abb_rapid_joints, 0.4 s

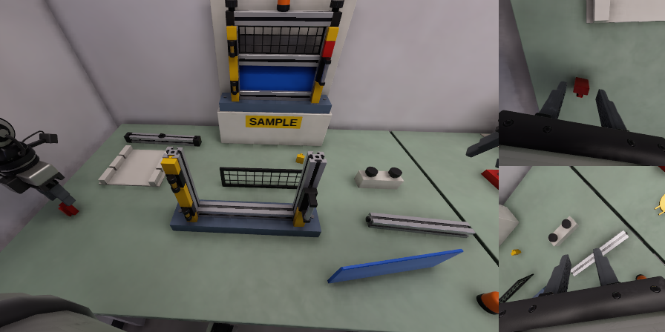R joints 108 71 -97 107 -96 79 56, 487 -342 243, 41 0 -91, -30 -95 -13, 37. L joints 115 104 -124 93 -97 80 -12, 278 580 63, 0 0 -100, -4 -100 0, 48. Torso joints 403. Base. Head 15 45. Camera 118 21 479, 68 18 -71, 26 -97 0
T_ROB_R: MoveAbsJ [108.2,70.6,-97.1,107.3,-95.9,78.6,56.5], vmax, fine, tool0;
T_ROB_R: g_MoveTo 36.9;
T_ROB_L: MoveAbsJ [115.0,104.5,-124.3,92.7,-96.5,80.5,-11.9], vmax, fine, tool0;
T_ROB_L: g_MoveTo 47.8;
Set_torso [403.0];
Set_base [0.0,0.0,0.0];
Set_head [14.9,45.0];

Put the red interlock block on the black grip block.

T_ROB_L: MoveAbsJ [109.3,101.8,-127.1,90.6,-94.2,72.0,-11.5], vmax, fine, tool0;
Set_base [0.2,0.0,0.0];
